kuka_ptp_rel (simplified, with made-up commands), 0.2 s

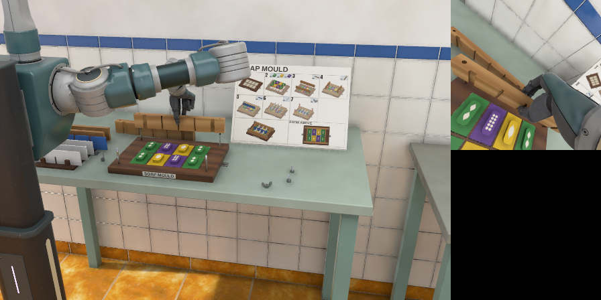R joints 112 66 -124 120 -124 53 -112, 524 -226 116, 0 2 -100, 100 0 0, 19, tips 15 29 124, 23 62 126, 6 62 125, -10 43 56, -22 41 51. Torso joints 703. Base. Camera -892 -689 669, 89 19 -42, 20 -98 -1

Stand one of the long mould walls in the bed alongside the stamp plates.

PTP_REL {A1 -0.57, A2 -0.26, A3 -0.04, A4 -0.18, A5 -0.62, A6 -0.29, A7 0.50}
GRIP(4.1)
